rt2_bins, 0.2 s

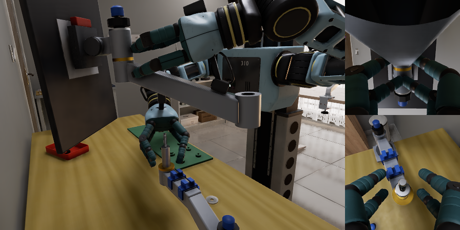R 576 233 943, 26 69 -68, 94 -35 0, 48, tips 19 -32 131, 19 32 131, -19 32 131, -19 -32 131. L 650 302 1166, 70 -65 -28, 69 73 2, 25, tips 20 20 129, 19 -21 131, -19 -5 124, -19 5 124. Base. Camera 794 665 1180, -47 -84 -27, -87 49 -4

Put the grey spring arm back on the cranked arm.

0 128 128 151 128 128 128 144 128 128 128 128 128 128 128 128 128 128 128 128 128 128 128 128 128 128 232 128 128 128 128 128 128 128 128 128 128 128 128 128 128 128
